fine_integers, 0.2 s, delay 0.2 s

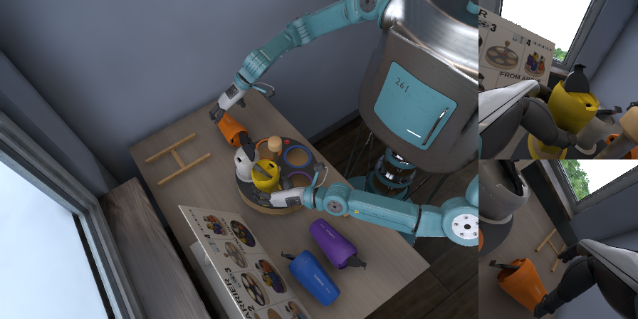R 470 -417 152, -1 -30 -95, 100 -3 0, 96, tips 15 -10 124, 21 102 125, 4 104 125. L 523 -115 142, -1 -91 -42, -100 1 1, 68, tips 15 -5 125, 21 -87 126, 4 -88 125. Base. Camera 768 298 1015, -21 -51 -83, -83 54 -12
46978,-41676,15201,20917,20297,-3217,9600,1540,-1027,12361,2093,10241,12533,374,10415,12533,52309,-11537,14248,15133,-15149,9591,6809,1514,-470,12463,2113,-8747,12562,363,-8813,12515,0,0,0

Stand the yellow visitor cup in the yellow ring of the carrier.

46991,-41657,15197,20919,20299,-3215,9600,1453,-1073,12331,2091,10396,12557,377,10431,12531,52257,-11573,10520,15144,-15139,9590,5342,1774,-4142,11874,2085,-6480,12369,365,-7541,12332,-3,-14,5
